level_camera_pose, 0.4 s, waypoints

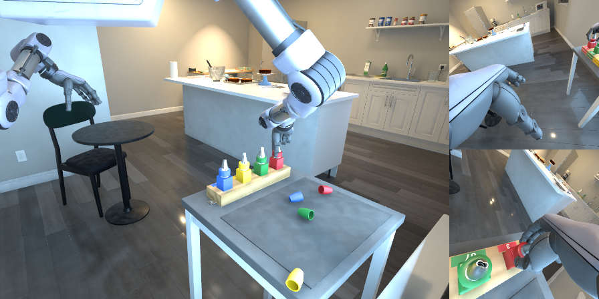R 208 388 965, -1 100 1, 15 0 99, 32, tips 16 24 124, 22 69 125, 5 73 126, -12 43 56, -28 40 51. L -525 201 963, 29 95 -13, -49 3 -87, 96, tips 15 12 123, 26 -105 124, 5 -106 125, -16 -106 122, -40 -102 103. Base. Camera 1347, 0 37 93, 100 -1 0
R552597491499600501515500599032t500500500i500500500m500500500r500500500l500500500 L369550491529595487451503413096t500500500i500500500m500500500r500500500l500500500 B500500500

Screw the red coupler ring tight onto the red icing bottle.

R553597491500600500516500599039t499495500i500504500m500506500r500499502l500499501 L369550491530595488452504412096
